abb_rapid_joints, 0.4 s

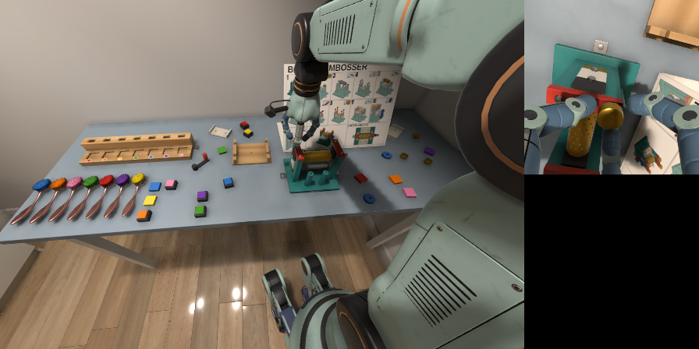R joints 7 -2 97 0 72 25, 421 -52 150, 0 -3 -100, 85 -52 1, 33, tips 0 -24 146, 21 12 146, -21 12 147. Torso joints 72. Base. Camera 77 185 507, 57 -20 -80, -34 -94 0
MoveAbsJ [7.0,-2.3,97.3,0.0,71.6,24.6], vmax, fine, tool0;
g_MoveTo 32.8;
Set_thumb [0.0,-24.3,146.2];
Set_index [21.3,12.2,146.4];
Set_middle [-21.2,12.0,146.9];
Set_torso [71.6];
Set_base [0.0,0.0,0.0];

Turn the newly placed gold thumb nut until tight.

MoveAbsJ [7.0,-2.1,97.0,0.0,72.0,-30.6], vmax, fine, tool0;
g_MoveTo 33.0;
Set_thumb [0.0,-23.8,146.2];
Set_index [21.0,12.3,146.3];
Set_middle [-21.3,12.1,146.8];
Set_base [0.1,0.2,0.0];
